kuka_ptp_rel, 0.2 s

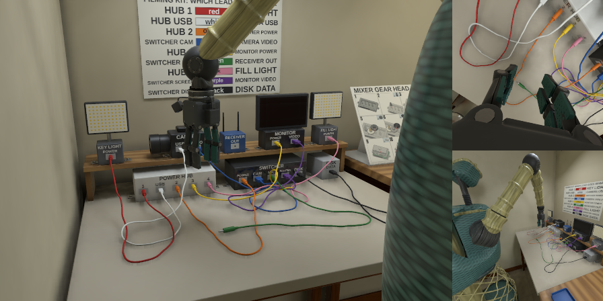R joints 141 6 23 104 -28 -43 32, 727 -72 175, 2 0 -100, 6 -100 0, 50. Torso joints 597. Base. Camera 21 451 431, 73 -63 -26, -65 -76 -1

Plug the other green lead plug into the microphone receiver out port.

PTP_REL {A1 -2.39, A2 3.48, A3 2.08, A4 3.69, A5 -8.35, A6 2.15, A7 -12.36}
